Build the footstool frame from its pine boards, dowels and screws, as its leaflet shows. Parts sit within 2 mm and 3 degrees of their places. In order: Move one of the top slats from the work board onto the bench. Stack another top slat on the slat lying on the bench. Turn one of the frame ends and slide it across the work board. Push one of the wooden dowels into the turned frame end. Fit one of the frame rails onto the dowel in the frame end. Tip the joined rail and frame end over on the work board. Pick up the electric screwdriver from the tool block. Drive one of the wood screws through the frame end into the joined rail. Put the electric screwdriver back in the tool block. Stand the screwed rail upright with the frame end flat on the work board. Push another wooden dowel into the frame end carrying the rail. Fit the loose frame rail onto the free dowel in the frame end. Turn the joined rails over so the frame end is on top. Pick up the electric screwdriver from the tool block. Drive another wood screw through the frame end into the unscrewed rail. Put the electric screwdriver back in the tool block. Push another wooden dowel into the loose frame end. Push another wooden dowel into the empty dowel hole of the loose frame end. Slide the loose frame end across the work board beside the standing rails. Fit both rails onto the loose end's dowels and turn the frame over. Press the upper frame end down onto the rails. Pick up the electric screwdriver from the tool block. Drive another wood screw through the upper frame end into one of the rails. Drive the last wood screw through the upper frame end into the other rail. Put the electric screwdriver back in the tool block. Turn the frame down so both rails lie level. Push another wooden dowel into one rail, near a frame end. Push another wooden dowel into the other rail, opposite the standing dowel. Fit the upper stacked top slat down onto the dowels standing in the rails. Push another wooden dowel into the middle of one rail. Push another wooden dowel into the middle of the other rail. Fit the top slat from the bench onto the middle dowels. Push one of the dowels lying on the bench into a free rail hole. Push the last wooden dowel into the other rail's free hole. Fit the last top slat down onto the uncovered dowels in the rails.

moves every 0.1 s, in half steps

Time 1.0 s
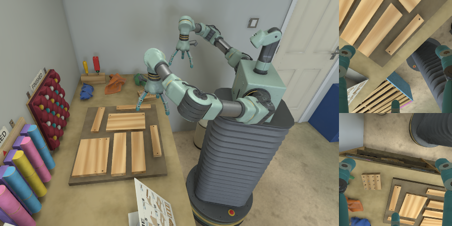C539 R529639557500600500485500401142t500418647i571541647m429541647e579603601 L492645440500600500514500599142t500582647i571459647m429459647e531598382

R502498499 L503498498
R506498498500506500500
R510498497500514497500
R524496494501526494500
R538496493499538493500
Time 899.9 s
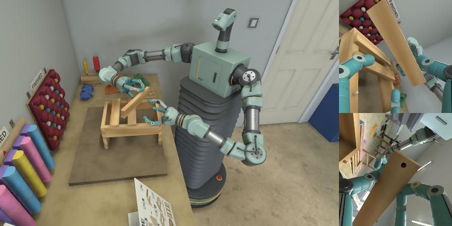C539 R475645466590509457509400498032t500462647i506516639m494516640e450637558 L487653442409500542500400500082t500549647i542476647m458476646e604665389

R519514485498496484500 L480498513
R509504495
R504498502499500498500
hold
L503496500
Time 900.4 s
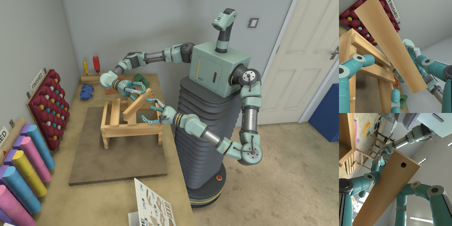C539 R476646465591504458503400499032t500462647i506516640m494516640e450640555 L485653443409500542500400500082t500549647i542476647m458476646e601667390

L498496501
L485496507503498500500
L469498516504494502500
R503498500 L456498522504494502500
L453498524
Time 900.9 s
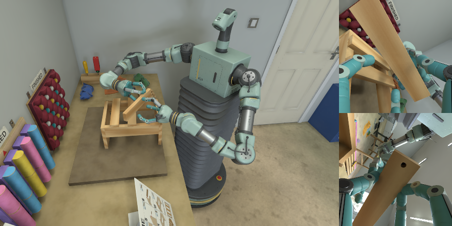C539 R476646465590504458503400499032t500462647i506516640m494516640e450640555 L479653446408499540501400498082t500549647i542476647m458476646e596671394

Ri488478488m512479487 L458496520
L469496516
L485496509
L495496504
hold
hold
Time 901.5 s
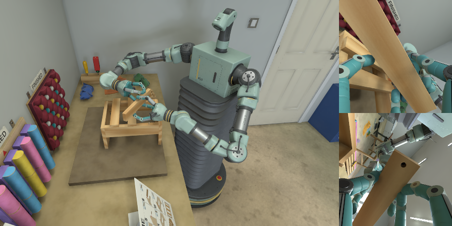C539 R476646465591504458503400499032t500462647i506516640m494516640e450640555 L473652448408499540501400498082t500549647i542476647m458476646e589673397

hold
Lt500496500i496502500m504502500
Lt500488500i489506500m511506500
Lt500488500
Lt500496499i495502499m504502499
Lt500489497i487508496m513508496
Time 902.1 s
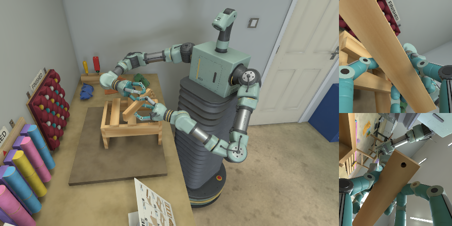C539 R476646465590504458503400498032t500462647i506516640m494516640e450640555 L473652448408499540501400498062t500540647i533480646m466480646e589673397

Lt500481494i477514491m523513492
Lt500475492i472517488m528517488
Rt500536486i489478487m513479486 Lt500475491i480515490m520515491
Lt500476493i492514496m508514496
Lt500481495i506511501m495511501
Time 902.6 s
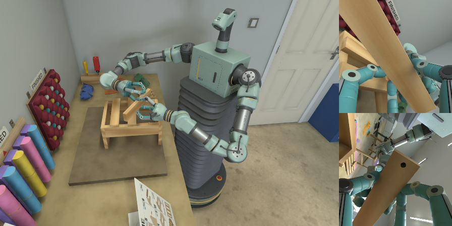C539 R476646465591503458503400499032t500462647i506516640m494516640e450640555 L473652448408499540501400498039t500538646i515483641m485483642e589673397

Lt500486497i503506501m497506501
Lt500489498i505505501m495504501
Lt500488498m496505501
L503498500501500502500t500480495i495510497m505510497
Lt500472490i485516490m515516490
L503500500502498503500e499516511
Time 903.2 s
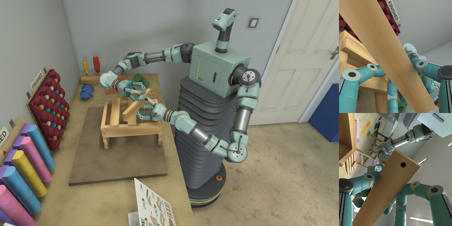C539 R476646465590504458503400499032t500462647i506516640m494516639e450640555 L473652448408498540501400498039t500538647i514483642m486483642e589673398

L501500502501498504500t500470490i484517490m516517490e498520514
L501500502501500504500e498520514
L501498502501500504500i490517493m510517493
L503498500502500503500
Lt500470489i494517494m506516494
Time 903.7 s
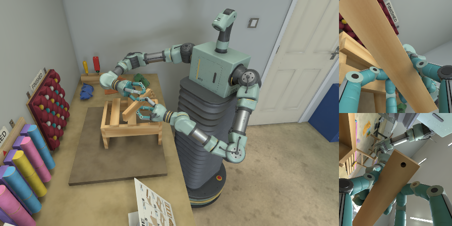C539 R476646465590504458503400498032t500461647i506516640m494516639e450641555 L472653448408495539504400497034t500538647i509484641m491484641e589677401

L503498500
hold
Lm505517494
Lt500469489i494518494m505518494
hold
Rt500528491i489484490m513487490 Li495519494
Rt500510498i497494497m504494497
Rt500499500i501500500m499500500 Li496519493m504519494
Rt500498500i502501500m498501500
Rt500497499i503501500m497502500
Rt500497499i504502500m497502500
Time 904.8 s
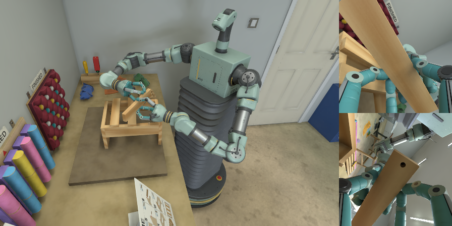C539 R476646465590504458503400499038t500457647i508517640m491517640e450641555 L472653448408495539504400496034t500539647i509484641m491484641e589677401

Rt500489499i524510505m477508505
Rt500486500i530508506m471508506 Li497520493m503519494
Rt500492500i528506505m473506505
Rt500499500m483503502
Rt500505500i508500501
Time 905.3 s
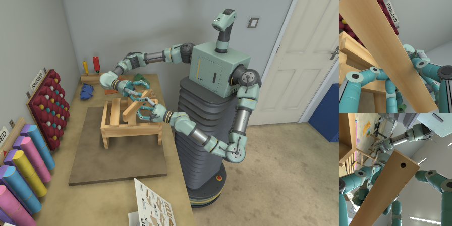C539 R476646465590504458503400499080t500446647i538525646m462524646e450641555 L472653448408495539504400496034t500539647i509484641m491484641e589677401

Ri504500501m496500501 Li498520494m502520494
Rt500503500m497500501
hold
R501496502
R483496511 Lt500469488i499521494m501520495
R463494518
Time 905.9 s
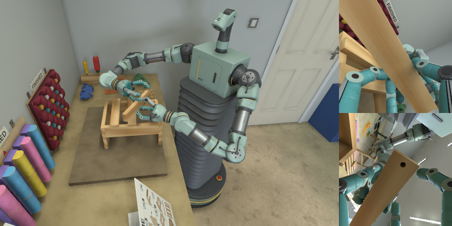C539 R475646465590504458503400499082t500451647i542525647m457525647e450641555 L472653448408495539504400496034t500539647i509484641m491484641e589678401

R448494525
R451494525
R468496517
Li500521495m500520495
R501496502
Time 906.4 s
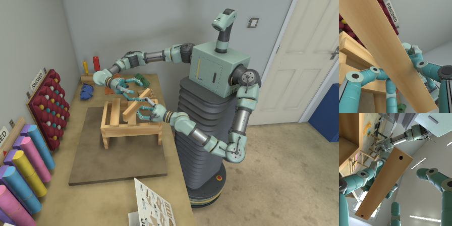C539 R466646469590504458503400499082t500451647i542525647m457525647e450639555 L472653448408495539504400496034t500539647i509484641m490484641e589677401

hold
hold
R505494504502500509500t500504500i497497500m503498500 L503498500497500492500
R505490509501500517500t500505500i496497500m504497500 L503498500494500482500i501521495m499520496
R507482522502498532500t500505500i496497500 L503498500486500465500
R509478538502496542500t500505500i496497500m504497500 L503500500480498452500
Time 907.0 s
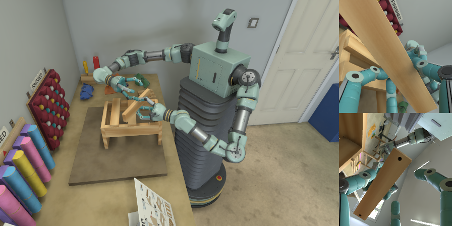C539 R466645471590512458512401498074t500455647i539522647m460523647e449636557 L472653448408505539495400500034t500539647i510484641m490485641e587674398

R512472554503496553500t500505500i496497500m505498500 L503504500475494441500
R514474567505494562500t500505500i495497500m505498500 L504506505471490436500e423374459
R516478576506492566500t500505500i495498500m505498500 L506508511470484432500t500468488i502522495m499521495
R517486581507488565500t500505500i495498500m505497500 L508506517470480432500
R517496583507486565500t500505500i495497500m505497500 L510508523473474432500
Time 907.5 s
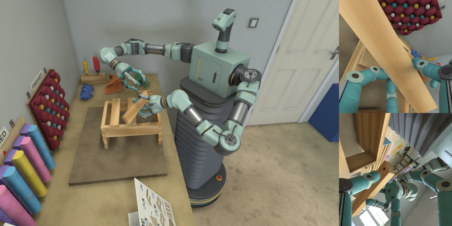C539 R468642483579547462550414497062t500461647i533519647m466520647e450622571 L472656449417549528454413515034t500539647i510485641m490485642e570648391

R517504583509484564500t500505500i495497500m505497500 L513510530476470433500
R517514583510482565500t500505500i495497500m505497500 L517510538480466432500
R518520582513480563500t500505500i495497500m505497500 L522510548484464434500
R520530581515478562500t500505500i495497500m505497500 L525508559493462435500
R521538580517478561500t500505500i495497500m505497500 L530512568498462436500
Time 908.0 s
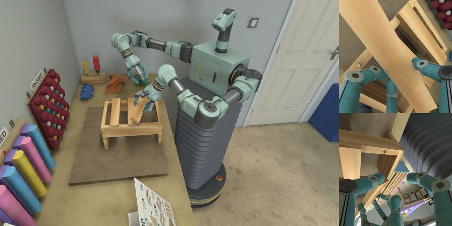C539 R470646502551583476585448500046t500469647i526515647m473516647e455614584 L476660456449586501414449510034t500539647i510485641m490485642e546621403

R520546578518478559500t500505500i495497500m505497500 L531514572505464438500
R518550572518478559500t500505500i495497500m505497500 L532518571510468441500
R517548561519478551500t500505500i495497500m505497500 L527522558512474453500
R516542546517480545500t500505500i495497500m505497500 L519528541509482465500
R510528530516486533500t500505500i495497500m505497500 L512534521505490481500
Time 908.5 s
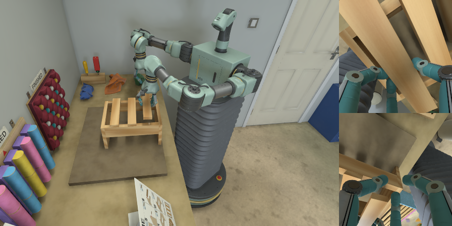C539 R472658520510599495599490513028t500477647i519511647m481511647e458613591 L483666471493600499401493485034t500539647i510485641m490485642e533616420

R507516515511490524500t500505500i495497500m505497500 L507534509
Rt500505500i495497500m505497500 L504524502
Rt500505500i495497500m505497500
Rt500505500i495497500m505497500
Rt500505500i495497499m505496499
